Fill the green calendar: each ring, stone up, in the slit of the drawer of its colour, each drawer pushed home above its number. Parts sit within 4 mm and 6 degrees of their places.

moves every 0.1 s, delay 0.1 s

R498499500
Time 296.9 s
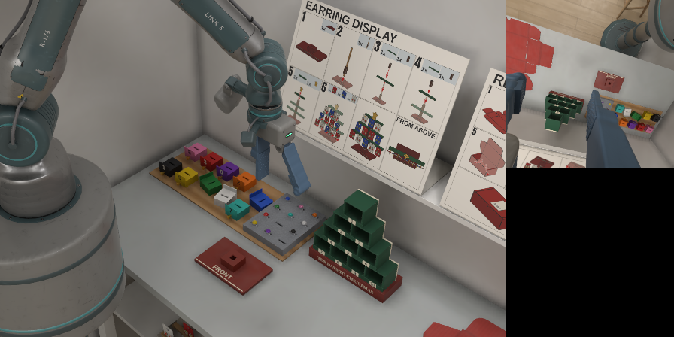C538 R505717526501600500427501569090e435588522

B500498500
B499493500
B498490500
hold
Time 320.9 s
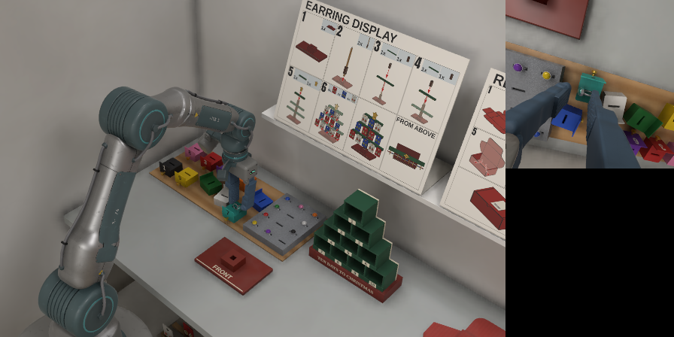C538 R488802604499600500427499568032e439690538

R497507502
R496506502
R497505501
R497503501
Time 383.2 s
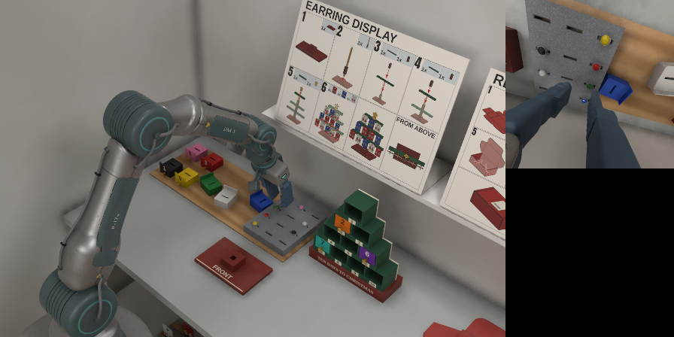C538 R514797605521595523427500568032e442688531

R504508509
R502503503
R500500501
hold
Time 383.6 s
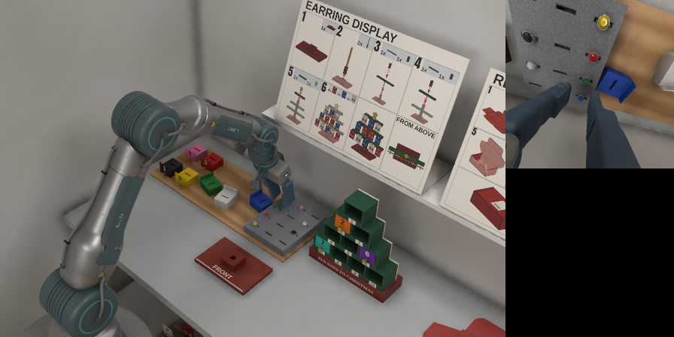C538 R516800609522595523427500568032e445691535

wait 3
R500499499
R500499498
hold
hold
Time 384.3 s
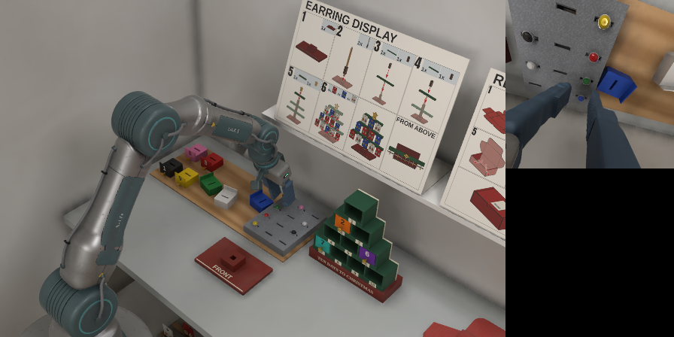C538 R516800609521595523427500568032e445691535

hold
R500499499
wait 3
R500500499500499500500
R501503498500499501500
R501507498
R501509499
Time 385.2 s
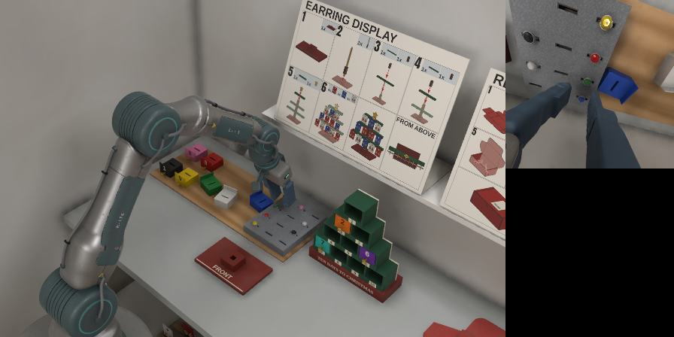C538 R516801609521595523426500568032e446691535

R500509500
R501506500
R502503497498501498500
R503500495496502496500
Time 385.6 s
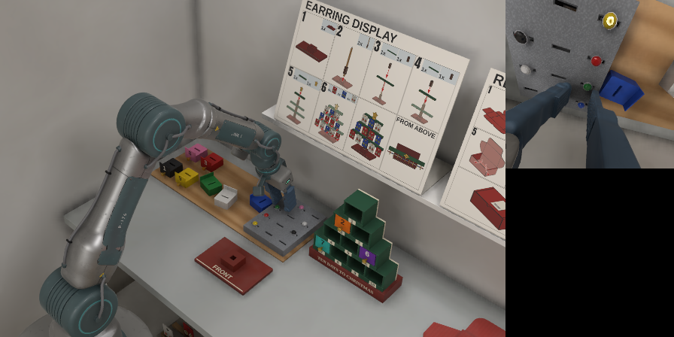C538 R517805609520595523426500568032e448693536

R503498494494502494500
R504497494494502494500
R507496493
R508495493500501499500
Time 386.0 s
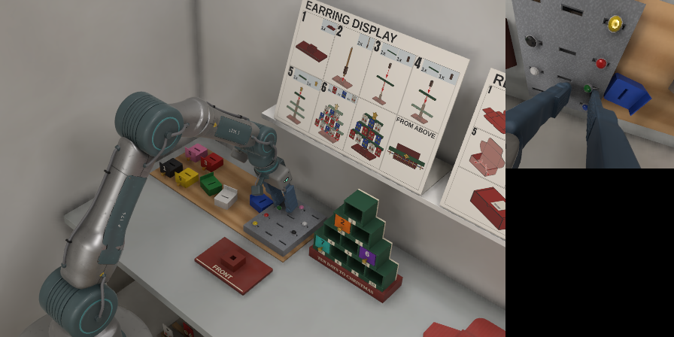C538 R518805607527595516429509569032e446693538

R506496493
R503498495
R500498499501499501500
R498498501502499502500
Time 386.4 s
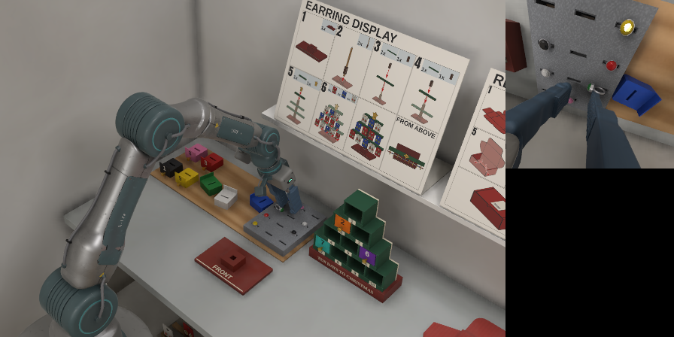C538 R521804605528595515429510570032e447692537

R495497504503498504500
R491496506505498505500
R489496506506498506500
R488497503506498505500
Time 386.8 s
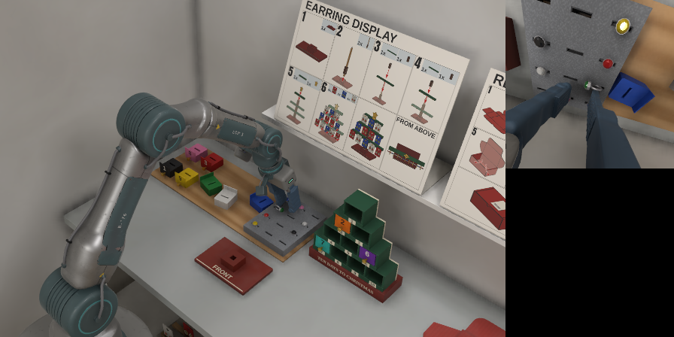C538 R519804606523595520427503569032e447692536

R490500500505497505500
R493503498505497505500
R496505497
R499505498
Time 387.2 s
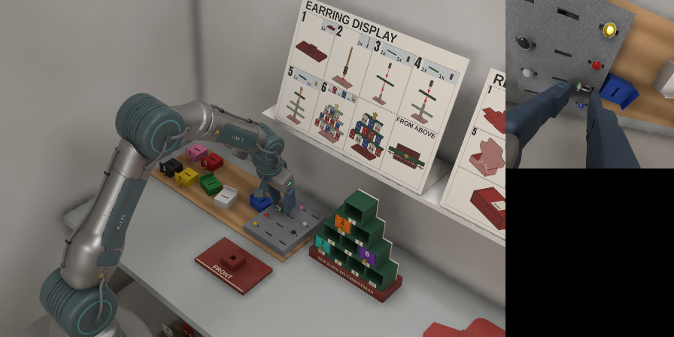C538 R516804607515595527425493566032e448691534

R499503499
R499502499
hold
hold
